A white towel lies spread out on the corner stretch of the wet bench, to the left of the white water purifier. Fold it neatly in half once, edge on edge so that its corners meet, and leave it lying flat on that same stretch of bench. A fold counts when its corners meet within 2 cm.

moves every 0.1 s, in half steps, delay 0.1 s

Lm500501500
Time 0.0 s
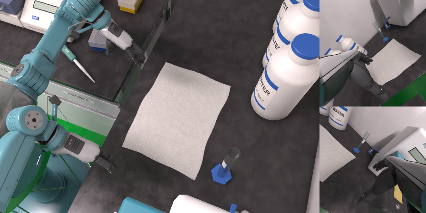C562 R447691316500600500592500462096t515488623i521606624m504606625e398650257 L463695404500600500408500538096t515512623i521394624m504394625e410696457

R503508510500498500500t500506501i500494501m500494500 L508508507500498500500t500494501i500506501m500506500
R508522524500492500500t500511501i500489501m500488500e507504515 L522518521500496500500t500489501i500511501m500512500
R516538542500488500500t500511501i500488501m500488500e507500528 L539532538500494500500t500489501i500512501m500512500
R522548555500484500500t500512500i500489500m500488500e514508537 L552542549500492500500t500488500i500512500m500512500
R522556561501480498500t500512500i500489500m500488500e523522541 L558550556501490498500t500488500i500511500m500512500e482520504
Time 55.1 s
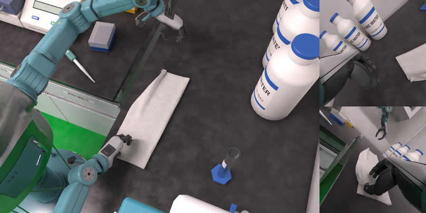C562 R456753346521594527557466575036t515521624i521572626m504572626e411699247 L505723447500600500401500514030t515476624i521430625m504431625e414700455

R500500504
R502500507
R497500508
R492500505
R489500502
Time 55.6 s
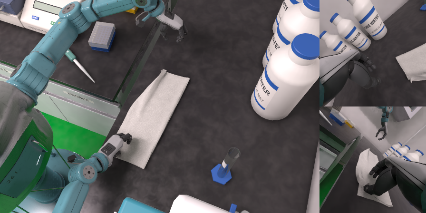C562 R455753347521594527557466575036t515521624i521572626m504572626e412700247 L505723447500600500401500514030t515476624i521430625m504431625e414700455

R489500500
R492500499
hold
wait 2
R499500497
R496500492
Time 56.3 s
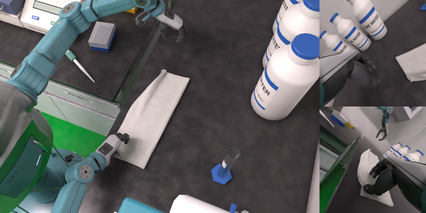C562 R453753347521594527557466574036t515521624i521572626m504572626e411701247 L505723447500600500401500514030t515476624i521430625m504431625e414700455

R492498486
R491496479
R488488468
R484484462
R488488474
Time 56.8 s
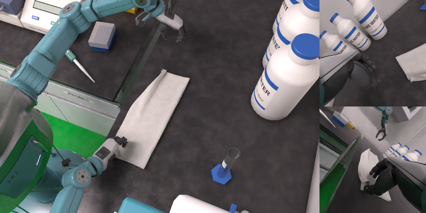C562 R451752342521594527557466574036t515521624i521572626m504572626e409700242 L505723447500600500401500514030t515476624i521430625m504431625e414700455

hold
hold
hold
R498476495
R495450490
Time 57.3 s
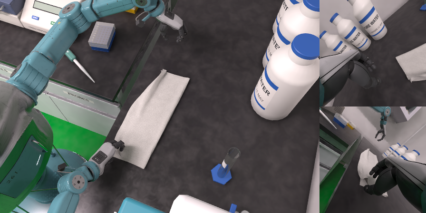C562 R450750339521594527557466574036t515521624i521572626m504572626e408698239 L505723447500600500401500514030t515476624i521430625m504431625e414700455

R488428485
R482416480e480418480
R474412473
R469418469
R470434472
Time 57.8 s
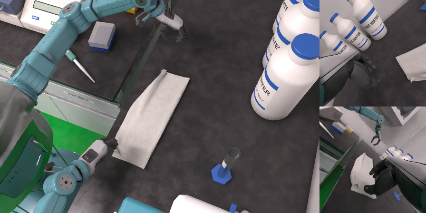C562 R446731334521594527557466574036t515521624i521572626m504572626e403681234 L505723447500600500401500514030t515476624i521430625m504431625e414700455

R474450478
R483474487
hold
R500500500
hold
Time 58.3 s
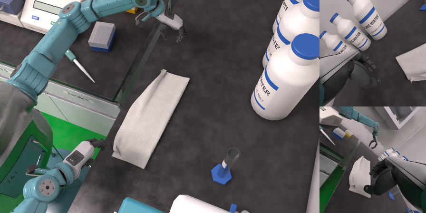C562 R440720329521594527557466574036t515521624i521572626m504572626e397671229 L505723447500600500401500514030t515476624i521430625m504431625e414700455

hold
hold
hold
hold
hold
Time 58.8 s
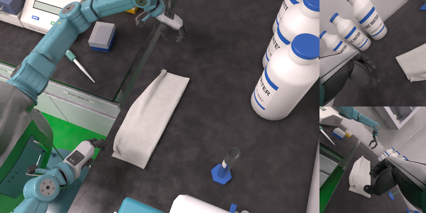C562 R440720329521594527557466574036t515521624i521572626m504572626e397671229 L505723447500600500401500514030t515476624i521430625m504431625e414700455

hold
hold
hold
hold
hold
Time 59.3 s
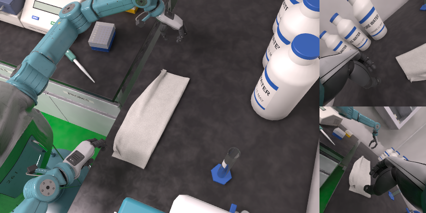C562 R440720329521594527557466574036t515521624i521572626m504572626e397671229 L505723447500600500401500514030t515476624i521430625m504431625e414700455

done
